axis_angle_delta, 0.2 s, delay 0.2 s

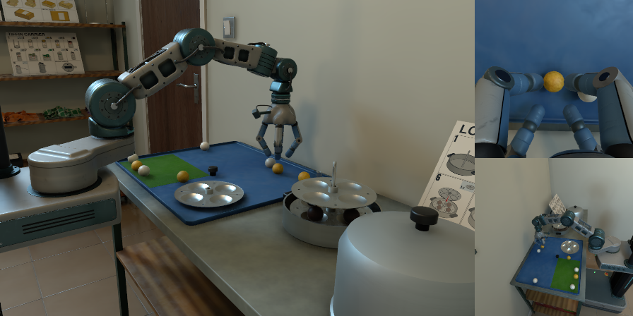R 704 15 898, -1 0 -100, 69 72 0, 44, tips 0 -32 157, 31 0 157, 0 32 157, -31 0 157. Base. Camera -79 -905 1243, 54 79 -29, 83 -56 1

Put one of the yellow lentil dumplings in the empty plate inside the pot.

position: 0.0 -0.1 -1.2; rotation: 0.51 -0.80 0.33 0.2; gripper: 4.4; index: 0.0 0.0 0.0; middle: 0.0 0.1 0.0; ring: 0.0 0.0 0.0
base: 0.0 0.0 0.0
